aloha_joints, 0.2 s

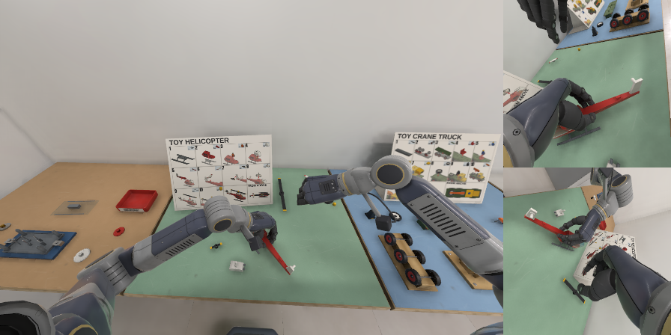R joints 63 73 -73 106 98 -70 -68, 465 -159 172, 45 6 -89, -14 99 0, 16, tips 15 25 124, 15 69 126, 7 43 74, -10 40 66, -21 39 60. L joints 36 47 -82 110 50 -69 19, 390 -34 56, -14 -16 -98, -65 76 -3, 12, tips 16 -32 124, 24 -59 126, 7 -60 125, -10 -42 56, -22 -42 51. Torso joints 530. Base. Camera 118 3 601, 77 4 -64, 5 -100 0
[0.623, 0.820, -1.439, 1.917, 0.868, -1.196, 0.329, 0.13, 0.016, -0.032, 0.124, 0.024, -0.059, 0.126, 0.007, -0.060, 0.125, -0.010, -0.042, 0.056, -0.022, -0.042, 0.051, 1.097, 1.277, -1.282, 1.857, 1.716, -1.227, -1.193, 0.17, 0.015, 0.025, 0.124, 0.015, 0.069, 0.126, 0.007, 0.043, 0.074, -0.010, 0.040, 0.066, -0.021, 0.039, 0.060, 0.530, 0.000, 0.000, 0.000]

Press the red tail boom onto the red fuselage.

[0.627, 0.813, -1.446, 1.912, 0.861, -1.188, 0.323, 0.00, 0.019, -0.054, 0.116, 0.022, -0.046, 0.121, 0.006, -0.050, 0.120, -0.010, -0.042, 0.056, -0.021, -0.041, 0.051, 1.097, 1.277, -1.282, 1.856, 1.716, -1.227, -1.194, 0.18, 0.015, 0.024, 0.124, 0.015, 0.069, 0.126, 0.007, 0.044, 0.073, -0.010, 0.040, 0.065, -0.021, 0.039, 0.060, 0.530, 0.000, 0.000, 0.000]
